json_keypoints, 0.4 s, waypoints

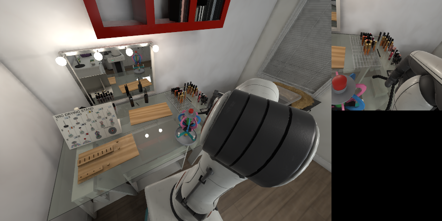R 426 -338 355, 14 21 -97, 84 -55 1, 37, tips 21 26 176, 22 107 178, 9 62 106, -14 57 94, -30 55 84. Base. Camera 18 127 872, 68 -25 -69, -34 -94 0
{"arm": {"points": [408.7, -362.5, 471.3, 401.7, -321.9, 355.0, 449.6, -353.1, 355.3], "thumb": [21.0, 26.0, 176.3], "index": [21.6, 106.9, 177.7], "middle": [9.1, 62.1, 105.8], "ring": [-14.0, 57.0, 93.7], "little": [-30.2, 55.4, 84.5]}, "base": [0.0, 0.0, 0.000]}

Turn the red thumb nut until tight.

{"done": true}
